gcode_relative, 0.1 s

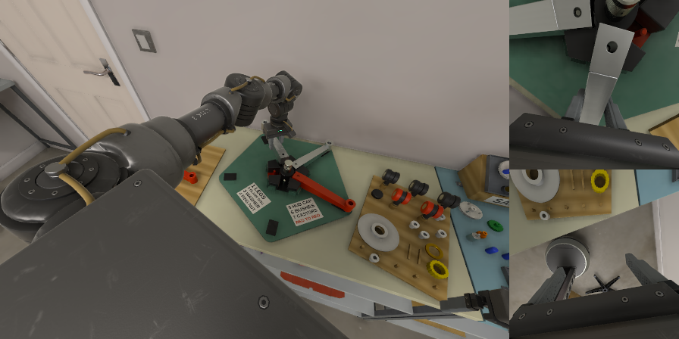R 401 -310 205, 0 -1 -100, 26 -97 1, 110. L 660 370 80, 0 1 -100, -84 54 0, 34. Base. Head 39 52. Camera 109 47 711, 48 39 -79, 63 -78 0

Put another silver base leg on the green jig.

T2 G91 G1 X-0.2 Y0.1 Z-2.6 A0.0 B0.0 C0.0 S21.8
